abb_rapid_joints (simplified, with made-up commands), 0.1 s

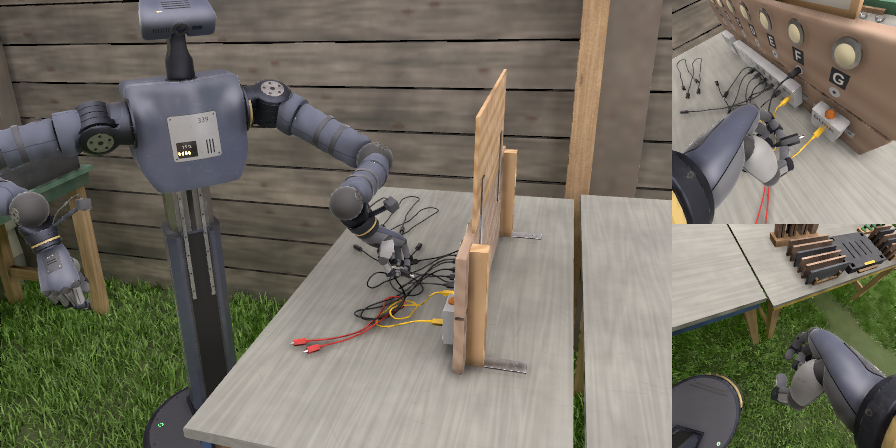R joints -32 85 17 125 76 -55 48, 386 -328 192, -26 33 -91, 95 -8 -30, 13, tips 18 27 106, 17 67 108, 6 43 74, -10 40 66, -21 39 60. L joints 59 37 -67 86 37 -112 162, 590 320 164, 39 5 -92, 44 -89 14, 1, tips 17 -34 106, 19 -56 107, 7 -45 63, -10 -42 56, -22 -42 51. Torso joints 784. Base. Camera 1694 -336 828, -84 38 -38, 43 90 -5
T_ROB_R: MoveAbsJ [-31.8,84.6,16.5,125.3,75.7,-55.3,48.1], v10, fine, tool0;
T_ROB_R: g_MoveTo 13.5;
T_ROB_R: Set_thumb [17.7,26.9,106.2];
T_ROB_R: Set_index [17.2,67.4,107.7];
T_ROB_R: Set_middle [6.0,43.3,74.2];
T_ROB_R: Set_ring [-10.1,40.3,65.7];
T_ROB_R: Set_little [-21.5,39.2,59.7];
T_ROB_L: MoveAbsJ [59.4,37.4,-67.0,86.1,36.7,-112.3,162.2], v10, fine, tool0;
T_ROB_L: g_MoveTo 1.4;
T_ROB_L: Set_thumb [16.8,-34.2,106.5];
T_ROB_L: Set_index [18.8,-56.2,107.0];
T_ROB_L: Set_middle [6.8,-45.0,62.6];
T_ROB_L: Set_ring [-9.7,-42.0,55.9];
T_ROB_L: Set_little [-22.0,-41.7,50.6];
Set_torso [784.0];
Set_base [0.0,0.0,0.0];

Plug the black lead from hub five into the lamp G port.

T_ROB_R: MoveAbsJ [-31.8,84.7,16.4,125.3,75.7,-55.1,48.1], v10, fine, tool0;
T_ROB_R: g_MoveTo 13.2;
T_ROB_R: Set_thumb [17.6,27.1,106.2];
T_ROB_R: Set_index [17.4,67.4,107.9];
T_ROB_R: Set_middle [5.7,43.7,74.4];
T_ROB_R: Set_ring [-10.2,40.6,65.9];
T_ROB_R: Set_little [-21.2,39.3,59.7];
T_ROB_L: MoveAbsJ [61.2,35.1,-65.7,76.3,37.0,-112.5,168.2], v400, fine, tool0;
T_ROB_L: g_MoveTo 0.0;
T_ROB_L: Set_thumb [20.4,-54.5,93.8];
T_ROB_L: Set_index [22.9,-37.8,95.3];
T_ROB_L: Set_middle [6.8,-45.1,62.6];
T_ROB_L: Set_ring [-9.9,-41.5,56.4];
T_ROB_L: Set_little [-21.7,-41.7,50.5];
